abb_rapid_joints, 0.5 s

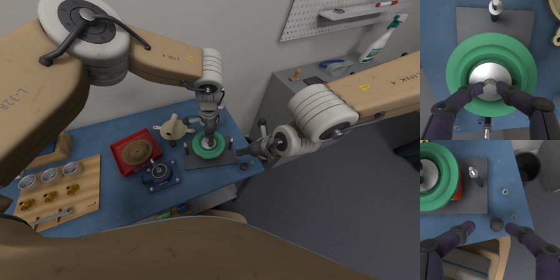R joints 106 15 -116 127 -60 -24 -82, 354 -105 131, 34 18 -92, 20 -97 -12, 39, tips 0 -28 146, 0 28 146. L joints 104 -10 -125 70 -58 25 14, 415 47 107, -3 0 -100, 94 34 -3, 10, tips 0 14 145, 0 -13 146. Torso joints 495. Base. Head 6 56. Camera 93 7 592, 55 6 -83, 11 -99 0
T_ROB_R: MoveAbsJ [105.6,14.6,-115.9,126.9,-60.0,-24.1,-82.4], vmax, fine, tool0;
T_ROB_R: g_MoveTo 39.0;
T_ROB_R: Set_thumb [0.0,-28.0,146.0];
T_ROB_R: Set_index [0.0,27.6,146.2];
T_ROB_L: MoveAbsJ [103.8,-10.5,-124.8,70.3,-58.2,25.2,13.6], vmax, fine, tool0;
T_ROB_L: g_MoveTo 10.1;
T_ROB_L: Set_thumb [0.0,13.9,145.2];
T_ROB_L: Set_index [0.0,-12.8,146.1];
Set_torso [494.8];
Set_base [0.0,0.0,0.0];
Set_head [6.1,56.0];

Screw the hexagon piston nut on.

T_ROB_R: MoveAbsJ [105.6,14.6,-115.9,127.0,-60.0,-24.2,-82.3], vmax, fine, tool0;
T_ROB_R: g_MoveTo 39.1;
T_ROB_R: Set_thumb [0.0,-27.3,145.8];
T_ROB_R: Set_index [0.0,27.7,146.1];
T_ROB_L: MoveAbsJ [104.2,-11.8,-125.0,70.6,-59.3,24.2,-47.2], vmax, fine, tool0;
T_ROB_L: g_MoveTo 0.0;
T_ROB_L: Set_thumb [0.0,-13.1,130.2];
T_ROB_L: Set_index [0.0,26.3,121.1];
Set_head [6.2,56.0];
